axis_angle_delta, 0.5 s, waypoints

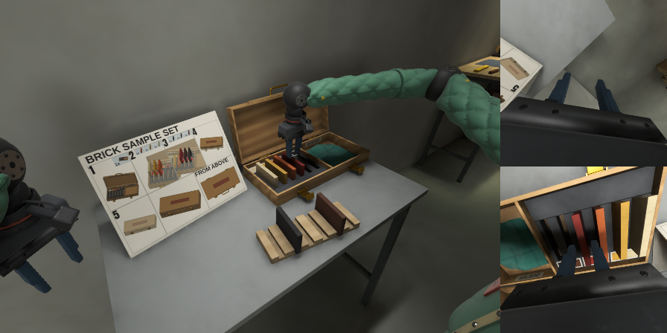R 743 -170 105, 0 0 -100, 13 99 0, 29. L 651 532 213, 0 0 -100, -46 89 0, 48. Camera 242 434 577, 65 -52 -56, -65 -76 -5

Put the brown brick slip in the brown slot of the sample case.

right position: -8.2 3.8 3.9; rotation: -0.03 -0.02 -1.00 3.5
left position: -0.1 0.0 0.0
